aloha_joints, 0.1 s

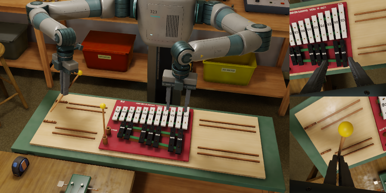R joints 99 59 -91 109 -95 93 83, 606 -383 1011, 17 -11 -98, 56 83 1, 6. L joints 103 27 -95 89 101 -91 -119, 653 124 1041, 1 -1 -100, 0 100 -1, 60. Torso joints 686. Base. Camera 1650 161 1909, -76 -13 -64, -18 98 1
[1.795, 0.474, -1.651, 1.551, 1.764, -1.586, -2.071, 0.47, 1.721, 1.029, -1.593, 1.895, -1.666, 1.615, 1.451, 0.05, 0.686, 0.000, 0.000, 0.000]

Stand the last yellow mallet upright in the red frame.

[1.805, 0.585, -1.654, 1.602, 1.766, -1.605, -2.128, 0.47, 1.689, 0.885, -1.548, 1.652, -1.410, 1.663, 1.656, 0.00, 0.686, 0.000, 0.000, 0.000]
